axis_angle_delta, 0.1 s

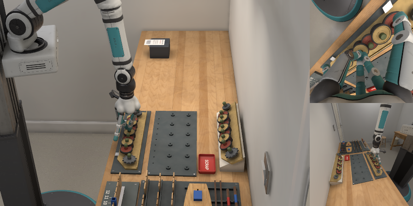R 422 -142 66, 0 0 -100, 94 -35 0, 0, tips 0 -9 148, 101 -33 138, 6 1 149, -6 1 149, -102 -33 139. Base. Camera 293 -1779 1173, 12 84 -52, 99 -17 -4

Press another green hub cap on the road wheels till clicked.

position: -0.3 0.1 -0.9; rotation: 0.56 0.83 0.05 0.3; gripper: 1.3; thumb: 0.0 2.1 -1.3; index: 0.1 0.0 0.0; middle: -1.5 -1.3 -1.1; ring: 1.5 -1.3 -1.1; little: -0.4 -0.1 -0.4
base: 0.0 0.0 0.0
